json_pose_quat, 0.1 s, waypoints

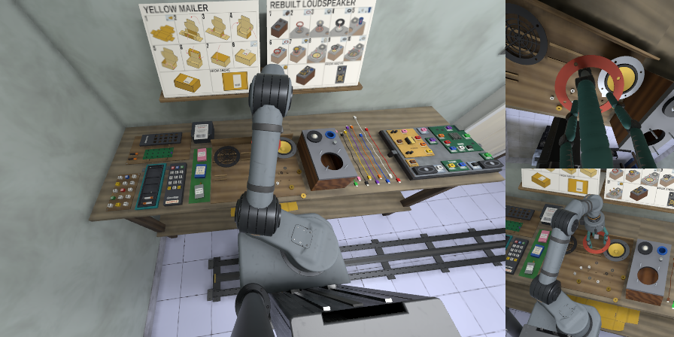R 553 40 971, 0 0 -100, 89 -45 0, 84. Base. Camera 8 162 1613, 52 -5 -85, -10 -100 0
{"arm": {"position": [0.553, 0.040, 0.971], "rotation": [0.002, 0.852, 0.524, 0.001], "gripper": 0.084}, "base": [0.000, 0.000, 0.000]}

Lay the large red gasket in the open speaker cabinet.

{"arm": {"position": [0.533, -0.006, 0.995], "rotation": [0.000, 0.853, 0.521, -0.002]}, "base": [0.000, -0.001, 0.000]}
